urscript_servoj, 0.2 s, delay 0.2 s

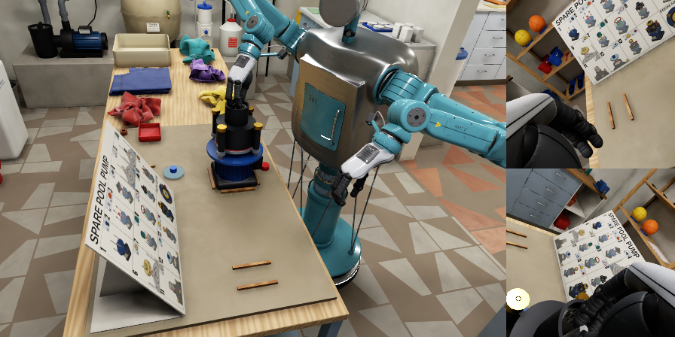R joints 142 24 -112 114 83 -54 71, 487 -15 279, 7 3 -100, 90 43 8, 2, tips 15 37 124, 24 54 125, 6 54 125. L joints 135 94 -109 129 77 -73 37, 432 391 214, 0 0 -100, -100 0 0, 31, tips 15 -24 124, 24 -70 126, 6 -70 125. Torso joints 246. Base. Camera 995 765 735, -48 -65 -59, -83 56 7
servoj([2.4799, 0.4189, -1.9517, 1.9966, 1.4557, -0.9438, 1.2459]) # right
rq_move(249) # right
set_thumb([0.015, 0.037, 0.124]) # right
set_index([0.024, 0.054, 0.125]) # right
set_middle([0.006, 0.054, 0.125]) # right
servoj([2.3526, 1.6466, -1.8964, 2.2551, 1.3358, -1.2813, 0.6418]) # left
rq_move(173) # left
set_thumb([0.015, -0.024, 0.124]) # left
set_index([0.024, -0.070, 0.126]) # left
set_middle([0.006, -0.070, 0.125]) # left
set_torso([0.246])
set_base([0.000, 0.000, 0.0000])

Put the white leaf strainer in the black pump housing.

servoj([2.4758, 0.4188, -1.9540, 1.9993, 1.4474, -0.9419, 1.2521]) # right
rq_move(255) # right
set_thumb([0.015, 0.046, 0.121]) # right
set_index([0.023, 0.050, 0.123]) # right
set_middle([0.006, 0.051, 0.123]) # right
set_middle([0.006, -0.069, 0.125]) # left
set_base([0.000, 0.000, -0.0003])
